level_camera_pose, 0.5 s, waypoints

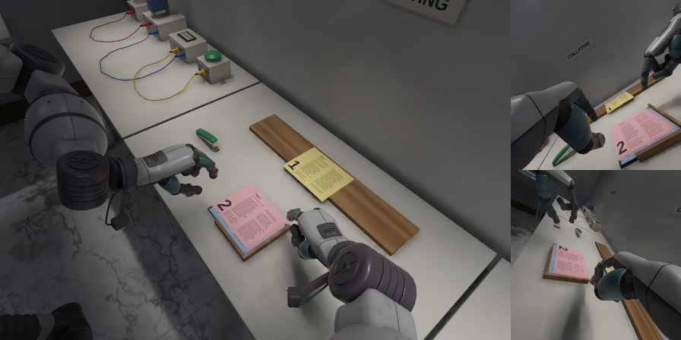R 109 592 298, -2 98 18, -13 -18 97, 0, tips 44 96 117, 40 136 150, 8 50 80. L -123 542 447, 41 86 30, -70 50 -51, 16, tips 21 -32 153, 23 -84 155, 9 -54 93. Base. Camera 1453, 0 75 66, 100 0 0
R527648325498598518487482597000t500500500i500500500m500500500 L469636362541586530430550449016t500500500i500500500m500500500 B500500500

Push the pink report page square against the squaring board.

R505659320497598518486482597000m500500501 L469636362541586530430550449017t500501500i499500501m500500499
